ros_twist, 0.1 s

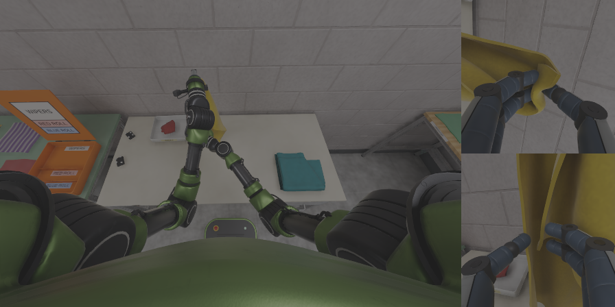R 631 162 1201, 95 30 -3, 30 -95 0, 17, tips 0 -18 146, 12 17 147, -12 17 147. L 672 144 1391, 89 16 -42, 42 8 91, 0, tips 0 10 145, 12 -7 146, -12 -6 147. Base. Head 0 62. Camera 99 1 1824, 47 0 -88, 0 -100 0

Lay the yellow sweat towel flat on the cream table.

right_twist: {linear: {x: 0.044, y: 0.002, z: -0.001}, angular: {x: 0.00, y: 0.00, z: 0.00}}
right_gripper: {position: 0.017}
right_thumb: {thumb_x: 0.000, thumb_y: 0.000, thumb_z: 0.000}
right_index: {index_x: 0.000, index_y: 0.000, index_z: 0.000}
right_middle: {middle_x: 0.000, middle_y: 0.000, middle_z: 0.000}
left_twist: {linear: {x: 0.000, y: 0.000, z: 0.000}, angular: {x: 0.00, y: 0.00, z: 0.00}}
left_gripper: {position: 0.000}
left_thumb: {thumb_x: 0.000, thumb_y: 0.000, thumb_z: 0.000}
left_index: {index_x: 0.000, index_y: 0.000, index_z: 0.000}
left_middle: {middle_x: 0.000, middle_y: 0.000, middle_z: 0.000}
cmd_vel: {linear: {x: 0.000, y: 0.000}, angular: {z: 0.00}}
head: {pan: 0.00, tilt: 0.00}
